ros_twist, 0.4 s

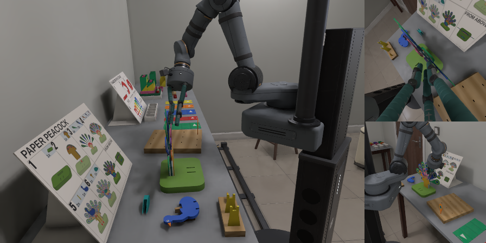R 335 321 185, -25 50 -83, 77 63 15, 14. Base. Camera -268 940 476, 64 -70 -32, -75 -66 -4

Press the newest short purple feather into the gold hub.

twist: {linear: {x: -0.001, y: -0.013, z: 0.010}, angular: {x: 0.00, y: 0.00, z: 0.00}}
gripper: {position: 0.014}
cmd_vel: {linear: {x: 0.000, y: 0.000}, angular: {z: 0.000}}
